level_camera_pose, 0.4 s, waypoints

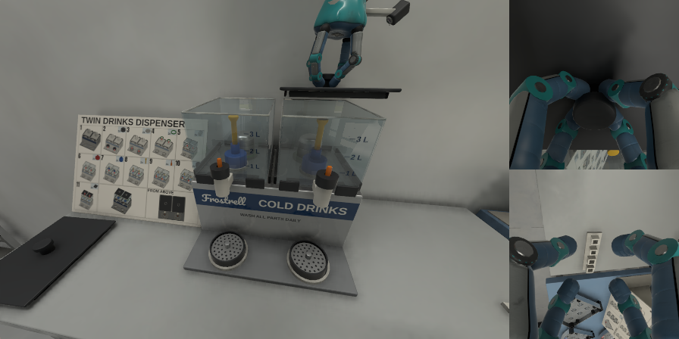R 296 104 75, 21 96 20, 72 -29 63, 42, tips 0 -28 123, 28 0 123, 0 28 123, -28 0 123. L 139 19 371, -7 99 -8, 57 -2 -82, 17, tips 0 15 119, 14 0 119, 0 -16 120, -16 0 120. Base. Head 30 30. Camera 1121, 0 50 87, 100 0 0
R574526269521596520572471563042t500500500i500500500m500500500r500500500 L535505343493599492557498418017t500500500i500500500m500500500r500500500 B500500500 E500500

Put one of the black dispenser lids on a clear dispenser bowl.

R574526269521596520572471563043i499500500 L535504343500600499557500418002t499477483i471502478m497535466r537502466
